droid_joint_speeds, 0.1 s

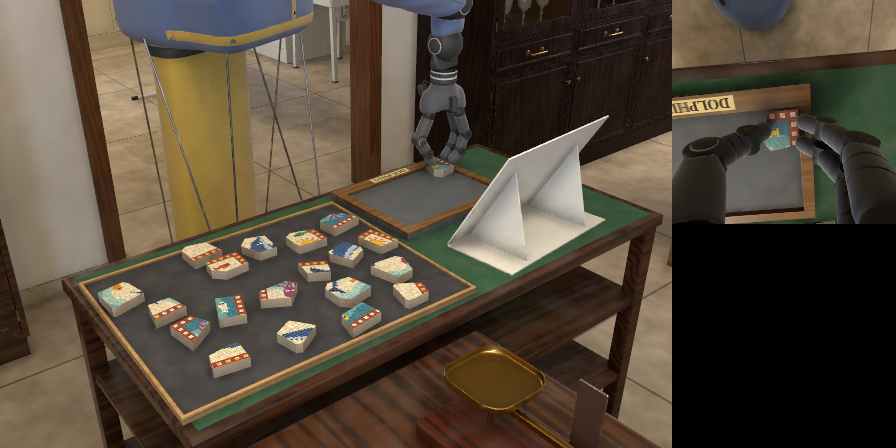R joints 89 27 -109 105 -72 -7 104, 692 -74 51, 0 0 -100, 45 89 0, 31, tips 0 -27 176, 15 25 178, -15 26 178. Torso joints 770. Camera 1422 -1536 710, -51 73 -46, 82 57 -2

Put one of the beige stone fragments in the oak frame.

[0.00, 0.00, 0.00, 0.00, 0.00, 0.00, 0.00, 0.77, 0.000, 0.000, 0.000, 0.000, 0.000, 0.000, 0.000, 0.000, 0.000, 0.000]
